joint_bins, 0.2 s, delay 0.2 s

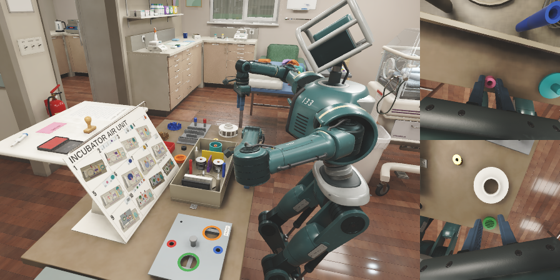R joints 94 88 -80 122 98 -101 14, 331 -388 156, 0 1 -100, 34 -94 -1, 31. L joints 87 33 -103 130 -102 80 -91, 299 88 15, 0 0 -100, -15 -99 0, 21. Torso joints 372. Base. Camera 377 952 630, 7 -89 -45, -100 -9 2

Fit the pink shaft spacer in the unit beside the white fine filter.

128 128 128 128 128 128 128 72 140 130 140 129 148 136 124 36 128 128 128 128
